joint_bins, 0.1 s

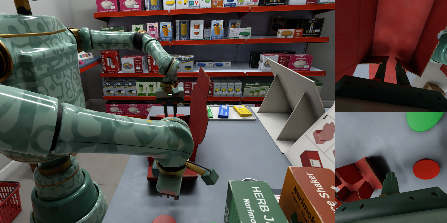R joints 95 50 -114 83 -83 66 -167, 514 -275 899, -1 36 -93, -18 -92 -35, 0. L joints 94 25 -104 90 114 -88 5, 494 98 927, 1 -2 -100, -100 -6 -1, 25. Torso joints 348. Base. Camera 533 -674 1301, -6 91 -41, 100 5 -3

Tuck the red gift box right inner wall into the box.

128 128 128 128 128 128 128 0 130 129 129 130 129 128 129 64 128 128 128 128
